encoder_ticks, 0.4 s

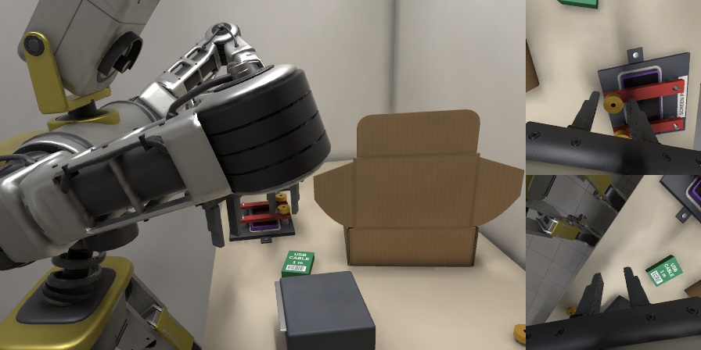R joints 108 18 -91 130 -74 83 -31, 240 -20 112, 0 0 -100, 62 79 0, 32. L joints -48 138 40 128 105 -59 136, 342 191 52, 0 0 -100, -93 37 0, 42. Torso joints 362. Base. Camera 333 -579 423, -4 94 -35, 100 1 -9
3273,2248,1009,3527,1204,2987,1699,32,1501,3613,2505,3501,3242,1382,3593,42,362,0,0,2048

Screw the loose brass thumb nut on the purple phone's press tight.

3273,2249,1010,3527,1204,2988,1699,32,1491,3606,2518,3501,3236,1371,3422,19,362,0,0,2048
